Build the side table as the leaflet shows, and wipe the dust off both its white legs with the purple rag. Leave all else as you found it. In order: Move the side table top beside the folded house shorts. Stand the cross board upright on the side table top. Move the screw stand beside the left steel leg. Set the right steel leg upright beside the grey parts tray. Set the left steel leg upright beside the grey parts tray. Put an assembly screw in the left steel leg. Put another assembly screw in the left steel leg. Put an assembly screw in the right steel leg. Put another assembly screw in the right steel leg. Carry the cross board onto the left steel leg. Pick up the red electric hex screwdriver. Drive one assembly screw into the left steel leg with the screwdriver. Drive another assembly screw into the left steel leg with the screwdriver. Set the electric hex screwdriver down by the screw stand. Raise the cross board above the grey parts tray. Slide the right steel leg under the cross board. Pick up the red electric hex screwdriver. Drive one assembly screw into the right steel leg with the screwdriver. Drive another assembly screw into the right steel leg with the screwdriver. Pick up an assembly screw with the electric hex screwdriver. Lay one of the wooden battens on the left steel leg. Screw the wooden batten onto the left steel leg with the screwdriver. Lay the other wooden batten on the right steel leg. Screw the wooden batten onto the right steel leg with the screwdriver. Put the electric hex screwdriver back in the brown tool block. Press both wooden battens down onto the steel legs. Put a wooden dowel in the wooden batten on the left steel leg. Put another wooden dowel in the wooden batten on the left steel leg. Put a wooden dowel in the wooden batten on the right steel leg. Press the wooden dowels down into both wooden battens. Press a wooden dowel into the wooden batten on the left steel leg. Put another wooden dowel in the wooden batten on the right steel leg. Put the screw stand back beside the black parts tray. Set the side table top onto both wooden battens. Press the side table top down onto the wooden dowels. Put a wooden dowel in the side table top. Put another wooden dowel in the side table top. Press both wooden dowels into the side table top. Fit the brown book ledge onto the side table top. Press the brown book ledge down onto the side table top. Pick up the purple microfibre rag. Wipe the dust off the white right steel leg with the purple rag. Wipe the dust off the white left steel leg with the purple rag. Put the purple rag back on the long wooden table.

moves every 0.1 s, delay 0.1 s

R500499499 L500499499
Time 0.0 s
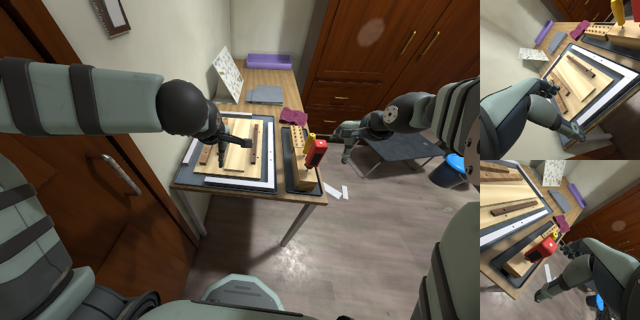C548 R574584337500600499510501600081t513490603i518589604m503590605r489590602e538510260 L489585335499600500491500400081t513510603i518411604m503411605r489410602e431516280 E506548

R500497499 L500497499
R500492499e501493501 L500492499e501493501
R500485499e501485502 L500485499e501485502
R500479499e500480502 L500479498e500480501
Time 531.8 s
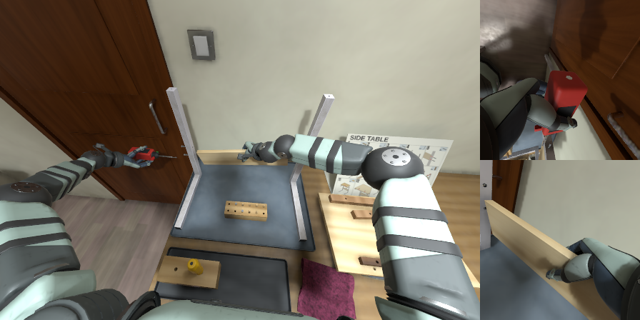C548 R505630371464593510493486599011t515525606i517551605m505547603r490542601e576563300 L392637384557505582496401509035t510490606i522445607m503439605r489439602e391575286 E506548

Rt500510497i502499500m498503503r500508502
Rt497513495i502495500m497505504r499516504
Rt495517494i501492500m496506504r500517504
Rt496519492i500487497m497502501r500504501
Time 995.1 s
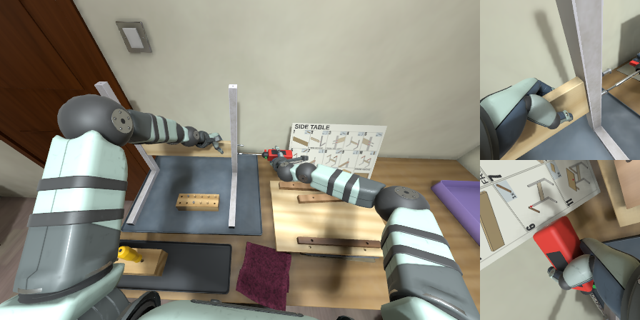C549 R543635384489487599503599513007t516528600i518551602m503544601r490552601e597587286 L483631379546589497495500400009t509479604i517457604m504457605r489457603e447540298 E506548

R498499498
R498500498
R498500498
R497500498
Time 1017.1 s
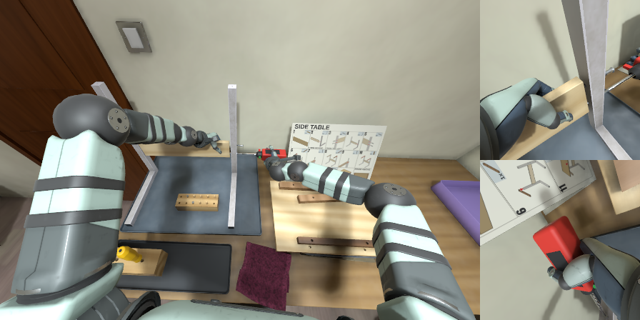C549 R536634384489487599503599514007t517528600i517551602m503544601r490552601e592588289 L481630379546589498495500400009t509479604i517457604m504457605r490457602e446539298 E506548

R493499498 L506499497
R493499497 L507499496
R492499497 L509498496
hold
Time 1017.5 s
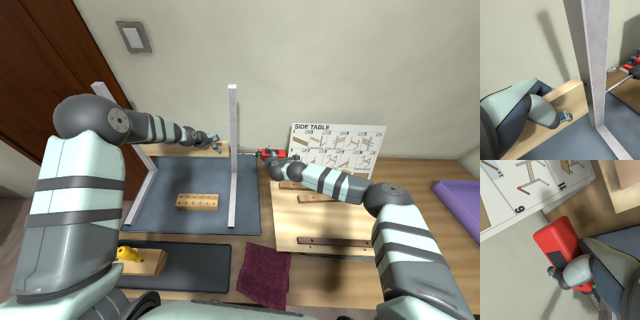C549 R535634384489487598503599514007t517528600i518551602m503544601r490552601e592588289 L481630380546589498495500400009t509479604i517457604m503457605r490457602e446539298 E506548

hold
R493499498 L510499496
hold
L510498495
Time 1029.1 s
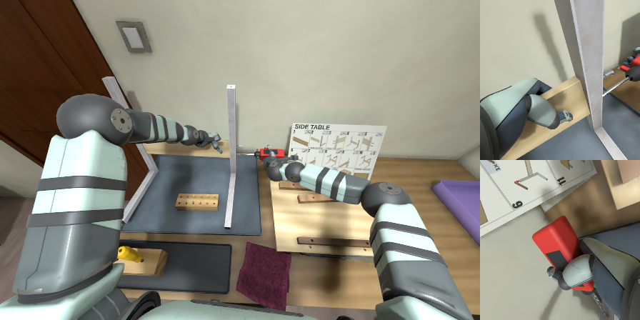C549 R534634385489485598503599515006t517527600i518550602m504543601r490551601e591588289 L482630380545589497495499400009t509478604i517456605m504457605r489457602e448539298 E506548

Ri499478491m500497499
hold
hold
hold
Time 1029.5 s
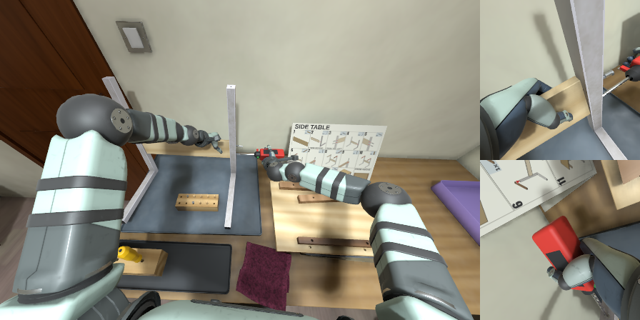C549 R534634385489485598503599515007t517527600i517551603m504544601r490550601e591588289 L482630380545589497495499400009t509478604i517457605m504457605r489457602e448539298 E506548

hold
hold
hold
hold
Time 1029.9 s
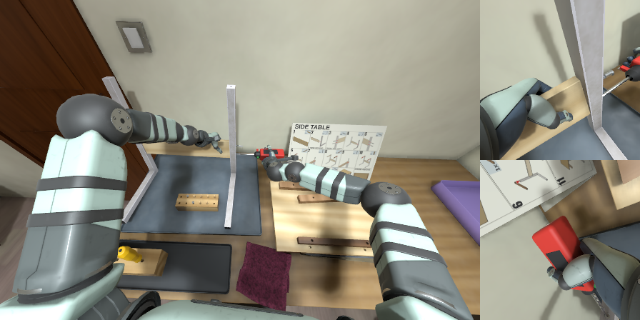C549 R534634385489485598503599515007t517527600i517551603m504544601r490550601e591588289 L482630380545589497495499400009t509478604i517457605m504457605r489457602e447539298 E506548

hold
hold
R495500496 L509498495
R499500496 L508498495
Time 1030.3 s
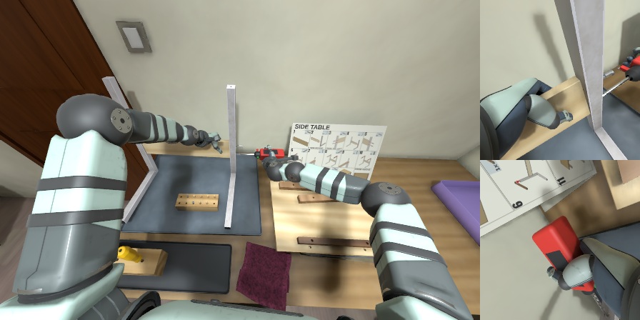C549 R534634385489485598503599515007t517527600i517551603m504544601r490550601e591588289 L482630380545589497495499400009t509478604i517457605m504457605r489457602e448539298 E506548

R503500496 L507497495
R507500497 L505497496
R511500498
R513500498
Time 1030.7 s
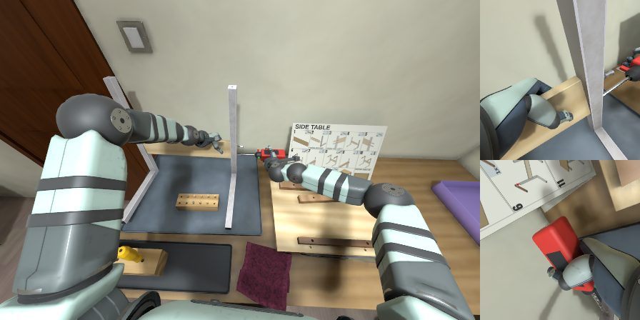C549 R535634384489485598502599515007t516528600i517551603m504544602r490551601e593588289 L483630379546589496494499400009t510479604i517456605m504457605r489457602e448539298 E506548

R515500498497500499500
R513499498
R506499498
R503499498
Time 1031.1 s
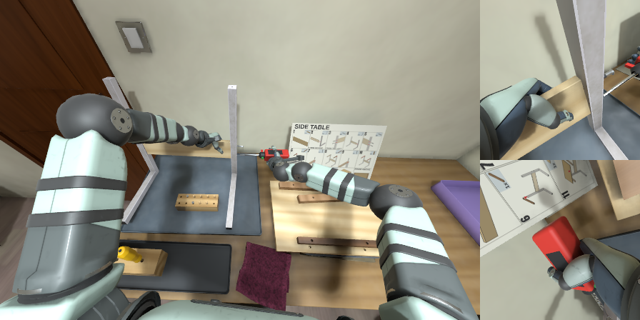C549 R539634384489488599502599513007t516528600i517551603m504544602r490551602e595587287 L482630379546589496494499400009t510479604i517457605m504457605r489457602e447539298 E506548

hold
hold
L501498497
Ri500476489m500495498
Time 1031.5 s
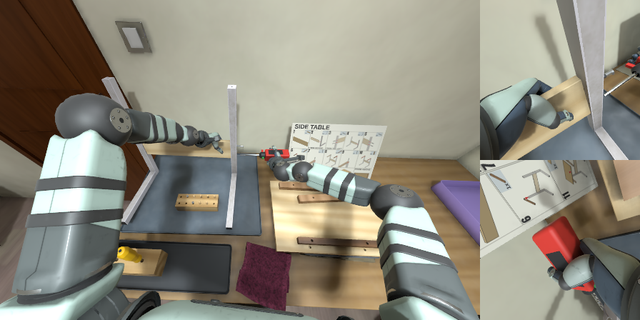C549 R540634384489488599503599513007t516528600i517551603m504544602r490551602e595587287 L483630379546589497494499400009t510479604i517457605m504457605r489457602e447539298 E506548

hold
R501500498501500500500
hold
Ri501477490
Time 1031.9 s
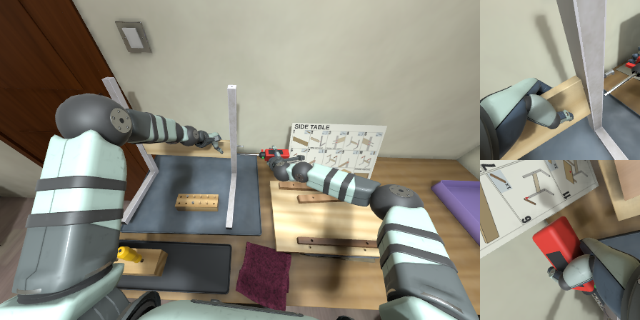C549 R539634384489487598502599514007t516528600i516551602m504544602r490551601e595587287 L482630379546589497494499400009t510479604i517457605m504457605r489457602e447539298 E506548

R501499497
hold
hold
R501499497
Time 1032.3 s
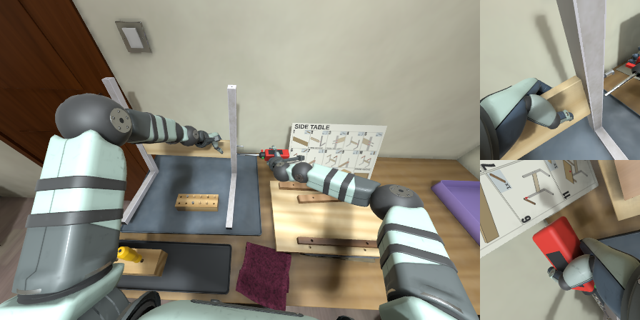C549 R539634384489487598502599514007t516528600i516551602m504544602r490551601e595587287 L482630379546589497494499400009t510479604i517457605m504457605r489457602e447539298 E506548

hold
hold
hold
hold
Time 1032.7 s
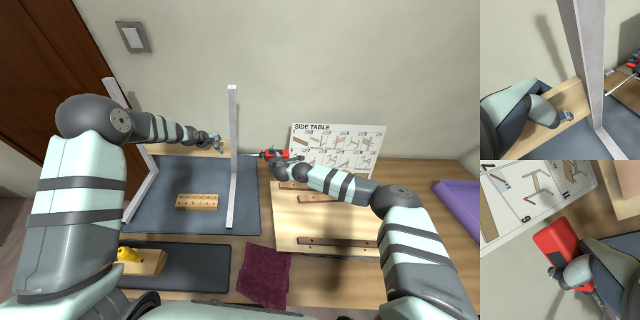C549 R539634384489487598502599514007t516528600i516551602m504544602r490551601e595587287 L482630379546589497494499400009t510479604i517457605m504457605r489457602e447539298 E506548

hold
Lt509451469i499527482m501520486r502509495
hold
hold
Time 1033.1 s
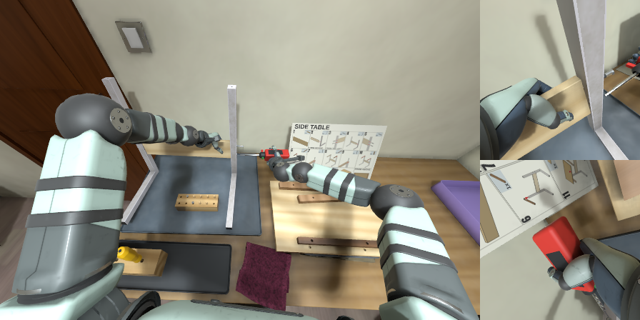C549 R539634384489487598502599514007t516528600i516551602m504544602r490551601e595587287 L482630379546589497494499400009t510479604i517457605m504457605r489457602e447539298 E506548

hold
hold
hold
L501498497503499499500
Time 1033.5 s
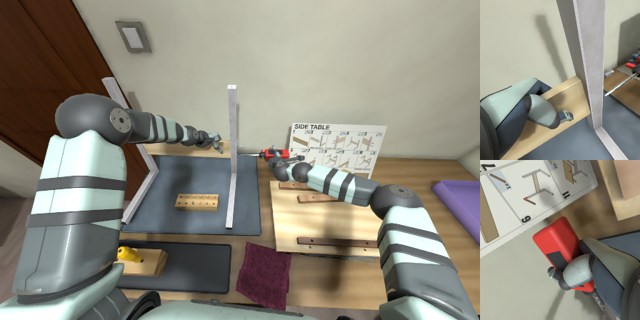C549 R539634384489487598502599514007t516528600i516551602m504544602r490551601e595587287 L482630379546589497494499400009t510479604i517457605m504457605r489457602e447539298 E506548

L501498496506499499500
L501498496507499498500
L501498497507499498500
L501499497508499499500
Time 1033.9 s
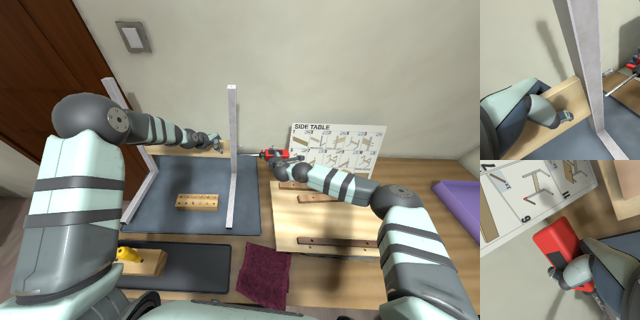C549 R539634384489487598502599514007t516528600i516551602m504544602r490551601e595587287 L482630379546589503493507400009t511479604i517457605m504458605r489458602e446539297 E506548

L501499497509498499500
R502500498 L501499497509498498500
L502499497509498498500t507450469r502506497
L502499497509497498500
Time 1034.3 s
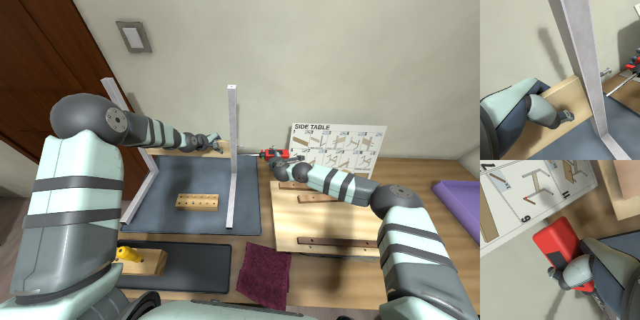C549 R540634384489487598502599514007t516528600i516551602m504544602r490551601e595587287 L482630379547588510491516402010t512480604i517457605m504459605r490459601e446539298 E506548

L502500496510496498500
L502499496510497497500
L501499497508498497500t506450469r500505497
L501499497506498498500
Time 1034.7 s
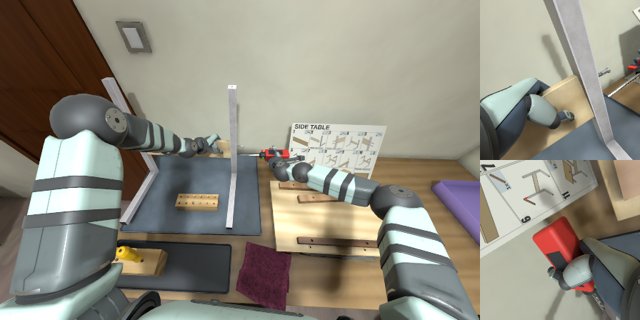C549 R540634384489487598502599514007t516528600i516551602m504544602r490551601e595587287 L482630379547586519493525404010t512480604i517456605m504459605r490459601e445539298 E506548

L502500497
hold
hold
hold
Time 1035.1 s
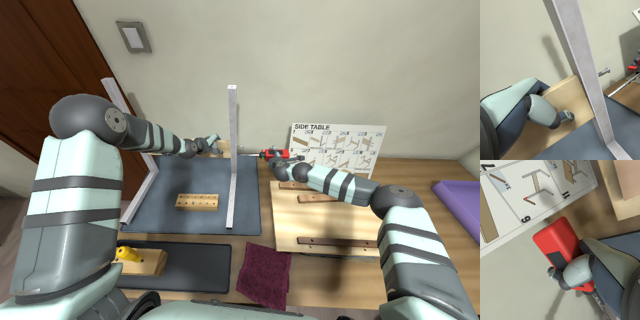C549 R540634384489487598502599514007t516528600i516551602m504544602r490551601e595587287 L482630379547586519493525404010t512480604i517456605m504459605r490459601e445539298 E506548

Rt504534481m500495497r500495498 L502500497507499498500
L502499497510499497500
L502500497511498497500
L502500497512498498500t504449469m501517487r501503499
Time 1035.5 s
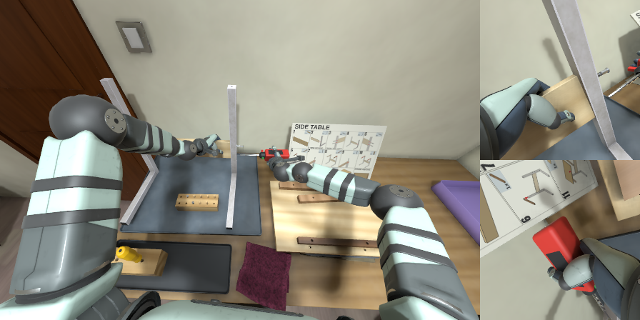C549 R540634384489487598503599514006t516528600i516551602m504543601r490550601e595587287 L482629379548585524493531405010t512481605i517457604m504460605r490460601e444540298 E506548

L502500497513498498500
L502501497513498497500
L503501498513498498500i499525484m501515488r500501500
L503501498514497498500
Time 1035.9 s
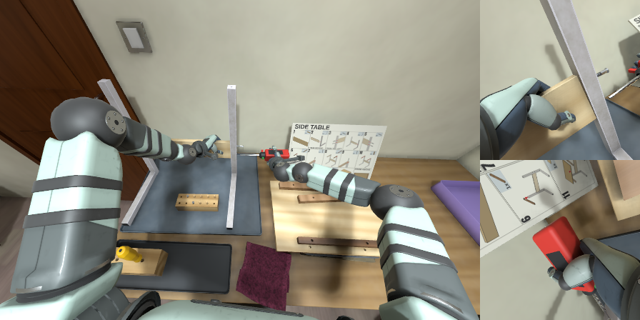C549 R540634384489487598502599514006t516528600i516551602m504543601r490550601e595587287 L482629379548582530492538408011t513483605i517458604m504461604r490461601e444541299 E506548

Rr500497499
hold
hold
hold
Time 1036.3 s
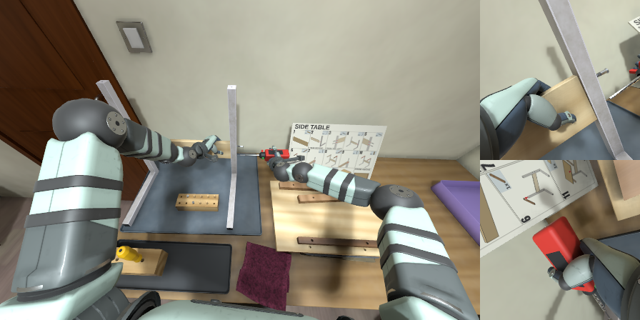C549 R540634384489487598502599514006t516528600i516551602m504543601r489551601e595587287 L482629379548581532493540409012t513484605i517458603m504461603r490461601e443542299 E506548

Lt502445468m501514490
hold
hold
hold
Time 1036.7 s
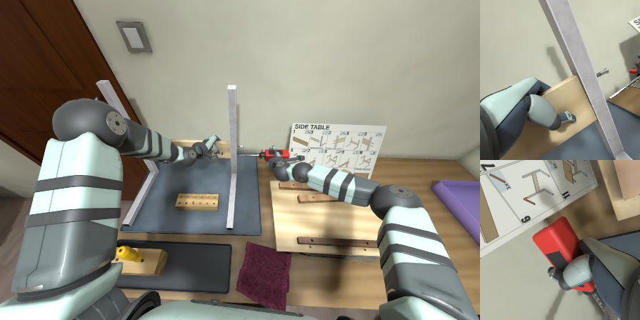C549 R540634384489487598502599514006t516528600i516551602m504543601r489551601e595587287 L482629379548581532493540409012t512484605i517458604m504461604r490461601e443542299 E506548

hold
hold
L503501499512498499500
L503501499514498498500
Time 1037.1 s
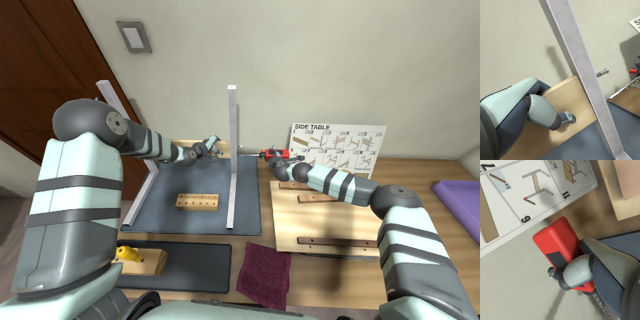C549 R540634384489487598502599514006t516528600i516551602m504543601r489551601e595587287 L482629379548581533493542409012t513484605i517458603m504462604r490462601e443542299 E506548

L503501498514498498500t501445468i499524485m501513490r501504498
L503501498514498499500
L503502499513498499500i499523486m501511491
hold
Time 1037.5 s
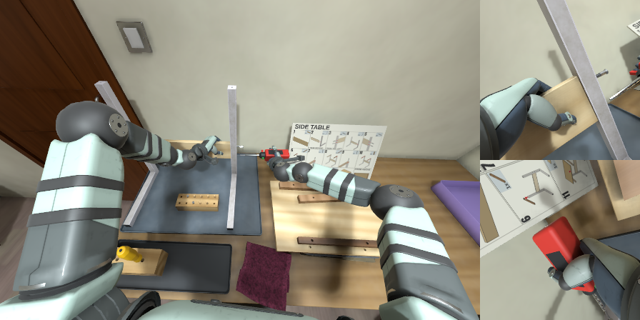C549 R540634384489487598502599514006t516528600i516551602m504543601r489551601e595587287 L482629379549579537493546412013t512486605i517459603m504463603r491464600e443543300 E506548

hold
hold
hold
L503502499513498499500m501511492r500501499
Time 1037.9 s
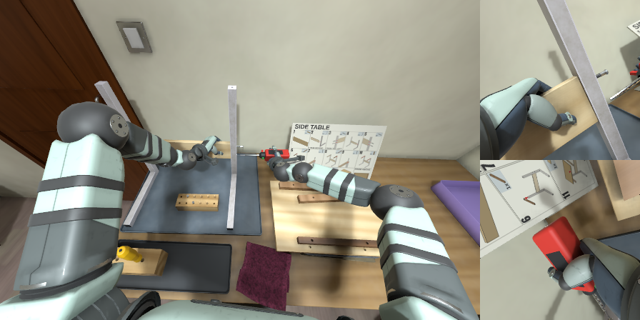C549 R540634384489487598502599514006t516528600i516551602m504543601r489551601e595587287 L482629379550578537493546412013t512486605i517459603m504463603r491464600e443544300 E506548

L503501498516498499500
L503502498517498499500
L503502498517498499500
Lm501509493r499500500
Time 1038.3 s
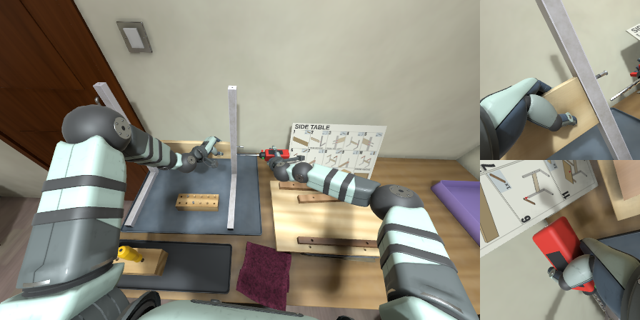C549 R540634384489487598503599514006t516528600i516551602m504543601r489551601e595588287 L482628378550575543493553415014t513488604i517458603m504464603r491464599e443545301 E506548

hold
Ri501476489m500496499
hold
hold
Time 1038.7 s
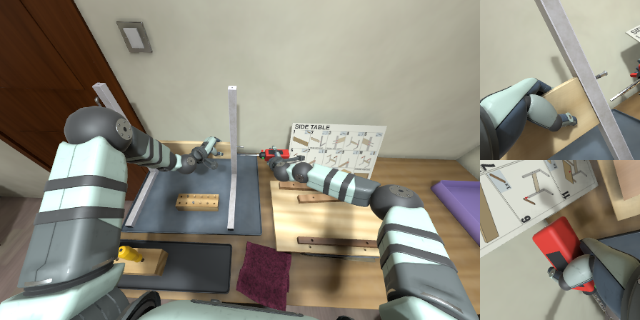C549 R540634384489487598502599514007t516528600i517551602m504544602r489551601e595588287 L482628378551574544493554416014t513488604i517458603m504464603r490464599e443546301 E506548

Rm500495497
hold
R502499497 L503503500510497500500
R504497496 L502503500507497500500
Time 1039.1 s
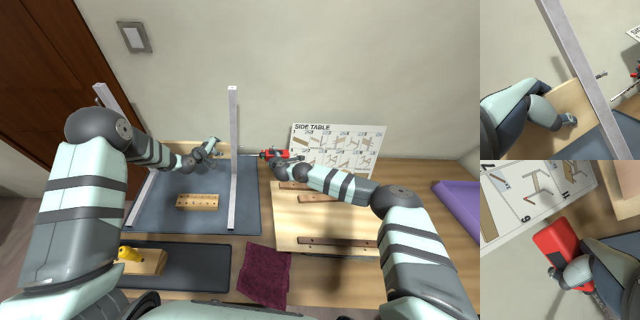C549 R540634384489487598502599514006t516528600i517551602m503543601r489551601e596587287 L482628378550574544494554416014t512488604i517458603m504464603r490464599e443546301 E506548

R507494496500501500500 L502503499504498500500
R508492495499502500500 L502503499501498501500t501442467i499522487m501509494r501501500
R508492494499502500500 L502503499498498501500
R509491494500502500500 L501503499496498501500
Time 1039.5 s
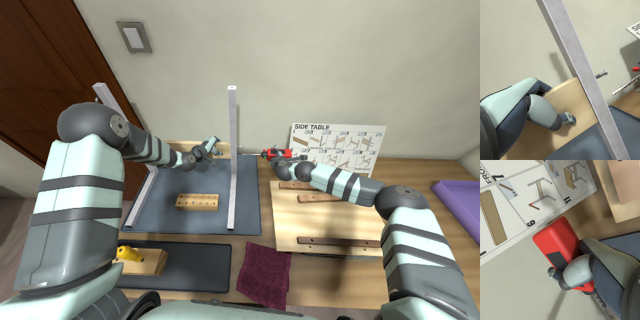C549 R542632383491487599503599513006t516528600i517551602m503543601r489551601e597587287 L482628378549578538494547412013t511485604i517458603m504462604r490463600e443544300 E506548

R509492495500502500500 L501503499495498501500
R508491497 L501503500493499501500
R506490498499501500500 L501503500492500501500t504447468i498525485m501514491r501505497
R505489499 L501503500491500501500
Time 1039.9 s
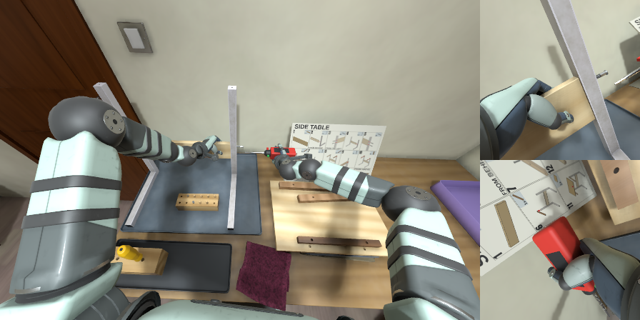C549 R546627382493487599503599513006t516528600i517551602m503543601r489551601e600584286 L482629378548583527495534406011t509481604i517456604m503459605r490460602e444540299 E506548

R504489500 L501502501490500501500
R504489500 L501502500489500501500
R503489500 L501502500490500501500
R503492499 L502502499492500501500
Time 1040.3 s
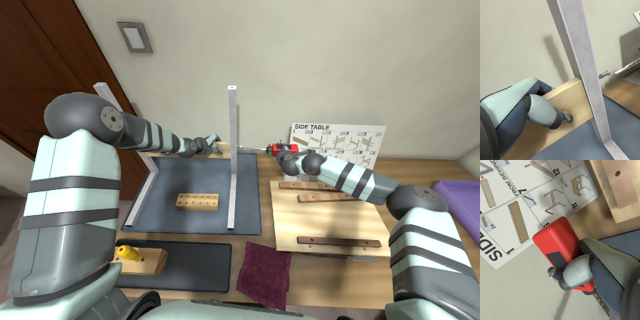C549 R547623382494488599503599513006t516528600i517551602m503543601r489551601e601583285 L482629378548586516495520402010t508481604i518458604m504459605r491460602e445539298 E506548

R502495499 L501502499495500501500
L501502498497501501500
Lt506449469m501514491r500507496
hold
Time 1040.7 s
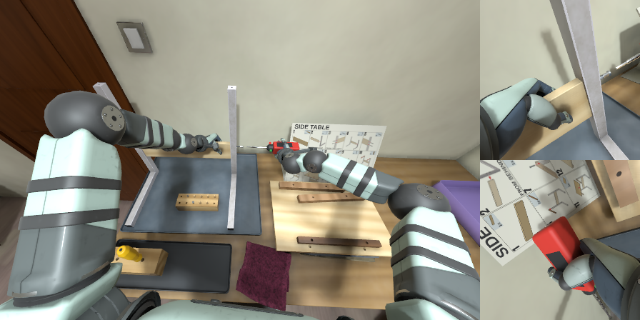C549 R547621383494488599503599513006t516528600i517551602m503543601r489551601e601582285 L482629378547588510495514401010t507481604i518458604m504459605r490460602e446538297 E506548

hold
Lm501515490r502508496
hold
hold
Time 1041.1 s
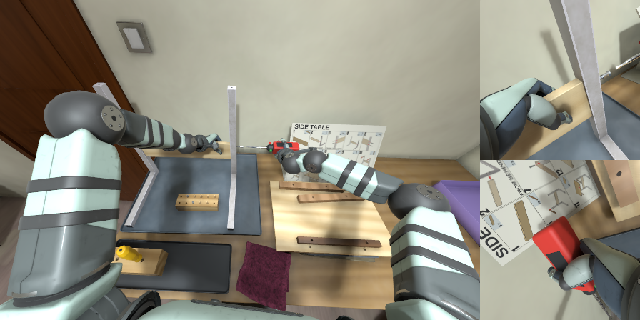C549 R547621383494488599503599513006t516528600i517551602m503543601r489551601e601582285 L482629378547588510495514401010t507481604i518458604m504459605r489460601e446538297 E506548

Lt507449469m501513491r503509495
L501502498
hold
hold
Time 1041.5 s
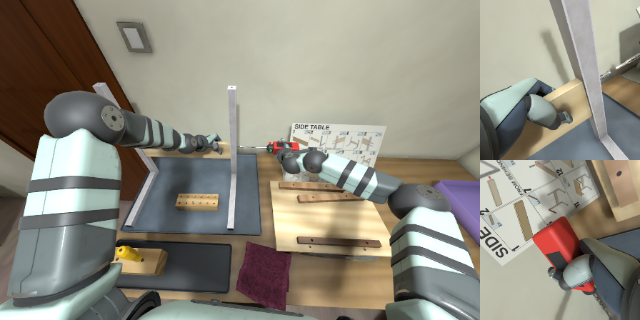C549 R547621382493488599503599513006t516528600i517551602m503543601r489551601e601582285 L482629378547588510495514401010t507481604i518458604m503459604r490460601e446538297 E506548

hold
hold
R502501499
hold
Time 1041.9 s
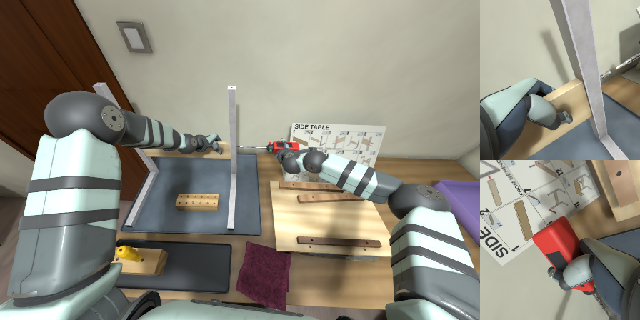C549 R547621383494488599503599513006t516528600i517551602m503543601r489551601e601582285 L482629378547588510495514401010t507481604i518458604m503459604r490460601e446538297 E506548

hold
Lt508449469m501514491
hold
hold
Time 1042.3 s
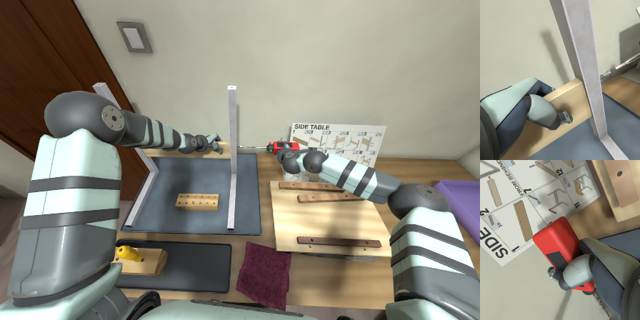C549 R547621383494488599503599513006t516528600i517551602m503543601r489551601e601582285 L482629378547588510495514401010t508481604i518458604m504459604r490460601e446538297 E506548

Lm501513493
hold
R499500498 L501501498
R497500499 L501500498t509449469m501514491
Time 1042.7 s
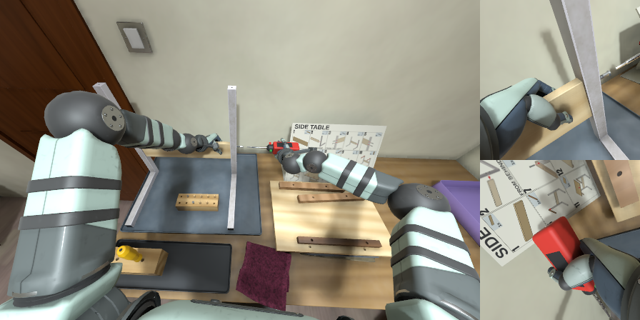C549 R547621383494488599503599513006t516528600i517551602m503543601r489551601e601582285 L482629378547588510495514401010t508481604i518458604m503459605r490460601e446538297 E506548

R496500499
R496500498 L501499498
Rt505534481i500476488r500497500 Lm501513492
hold
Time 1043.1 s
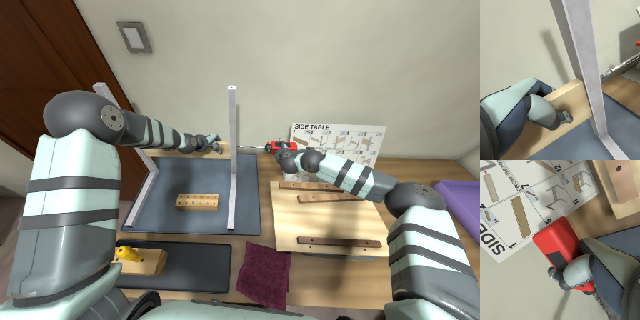C549 R545621383494488599503599513006t516528600i517550602m503543601r489551601e599582285 L482629378547588510495514401010t508481604i518458604m504459605r490460601e446538297 E506548

hold
Ri500477489r501495499
Lt509448468m501514491r502509494
hold
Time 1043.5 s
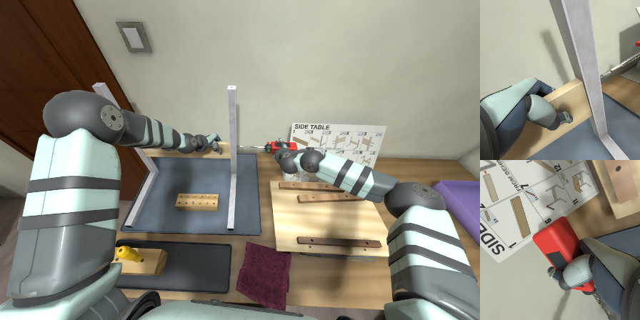C549 R545621383494488599503599513006t516528600i517550602m503543601r489551602e599582285 L482629378547588510495514401010t508481604i518458604m503459605r491460601e446538297 E506548

hold
L502498498m500512493r498506495
hold
hold
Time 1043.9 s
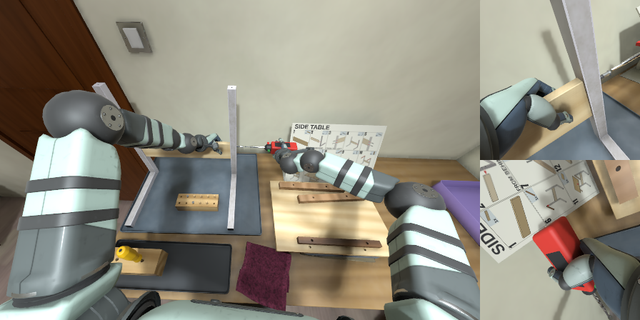C549 R545621382494488599503599513006t516528600i517550602m503543601r490551602e599582285 L482629378547588509495513401010t508481604i518458604m504459605r491459600e446537297 E506548

hold
R500501497
R498501497
R497501497
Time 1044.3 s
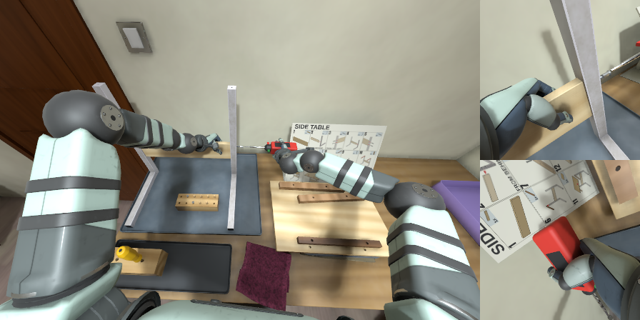C549 R544621382494488599503599513006t516528600i517550602m503543601r490551602e599582286 L482629378547588509495514401010t508481604i518458604m504459605r490459600e446537297 E506548

R498500498
R498500498
R497500498i500478490m501496498r500494498 Lt510449468i498523485
R496500498
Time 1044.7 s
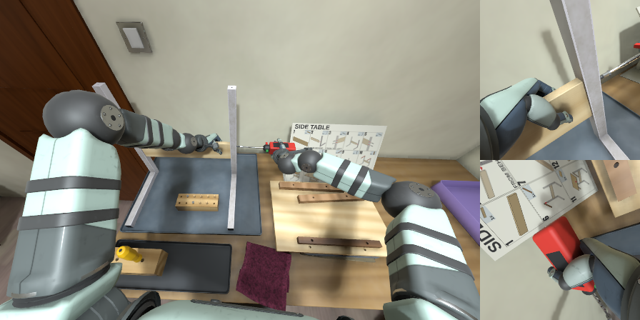C549 R543621382494488599503599513006t516528600i517550602m504543601r489551602e598582286 L482629378547588510495514401010t508481604i518458604m504459605r490459600e446537297 E506548

R496500498 L503498498
R497500497m500497499 L504499498
R498500497 L505499498
R498500498 L506498497
